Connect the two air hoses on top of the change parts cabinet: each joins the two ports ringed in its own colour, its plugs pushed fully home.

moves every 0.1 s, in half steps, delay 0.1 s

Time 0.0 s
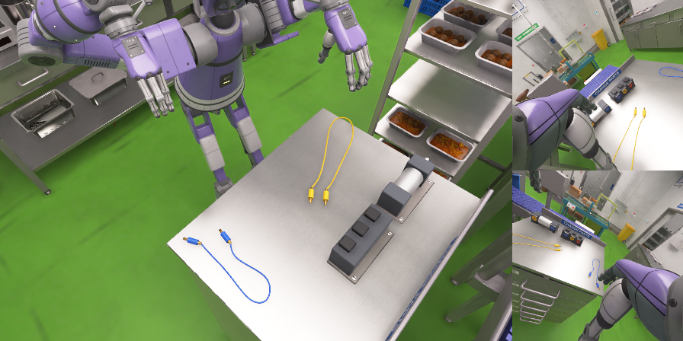C554 R439637400500600500553500415096t515488623i521606624m504606625r487607622e363626437 L543634410500600500447500585096t515512623i521394624m504394625r487393622e569617488

hold
B500499501
B501496502
B503492504
B504488506
B505485509
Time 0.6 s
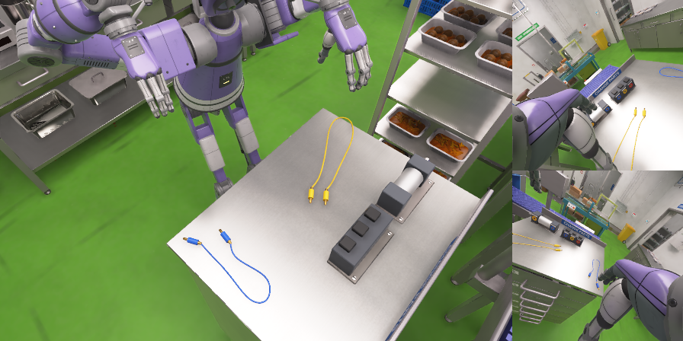C554 R439637399500600500554500416096t515488623i521606624m504606625r487607622e362626434 L542633410500600500446500584096t515512623i521394624m504394625r487393622e568617487

B506481511
B507478513
B508474515
B510472516
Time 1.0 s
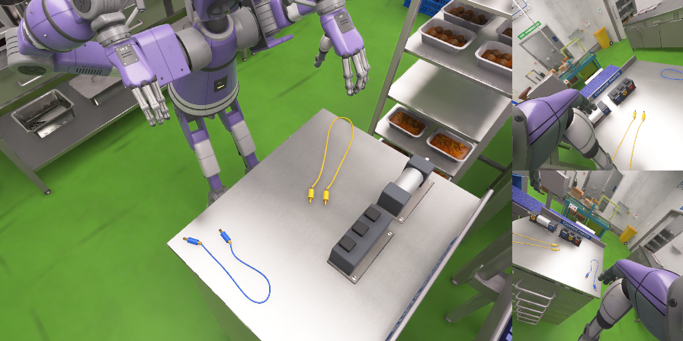C554 R437637391500600500557500418096t515488623i521606624m504606625r487607622e359626423 L540634406500600500443500582096t515512623i521394624m504394625r487393622e562617483

B511469517
B511467519
B511465520
B512463521
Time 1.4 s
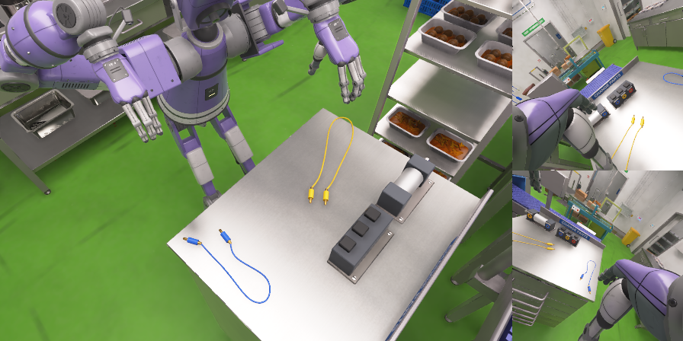C554 R434637379500600500561500421096t515488623i521606624m504606625r487607622e354626407 L536634399500600500439500579096t515512623i521394624m504394625r487393622e554617478

B513462522
B514460523
B514460523
B514460523
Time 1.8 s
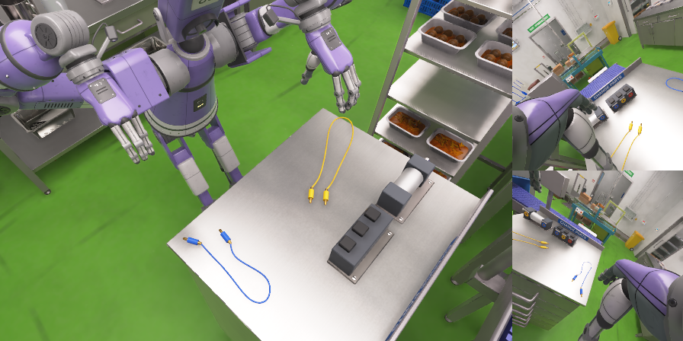C554 R431637364500600500566500425096t515488623i521606624m504606625r487607622e350626386 L532634390500600500434500575096t515512623i521394624m504394625r487393622e545617470

B514460523
B513461522
B513461522
B512462521
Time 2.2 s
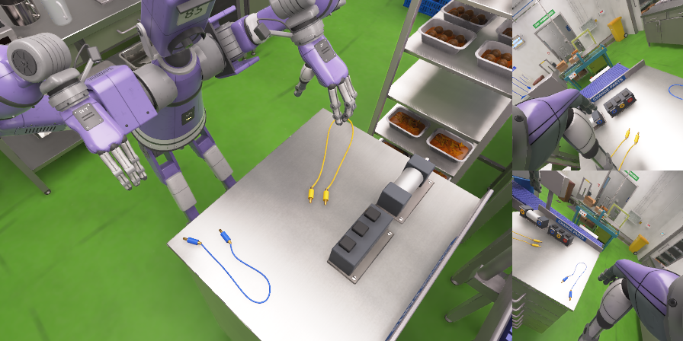C554 R430637349500600500571500429096t515488623i521606624m504606625r487607622e347626366 L528634381500600500429500571096t515512623i521394624m504394625r487393622e536617462

B512464521
B511467519
B511469518
B510471516
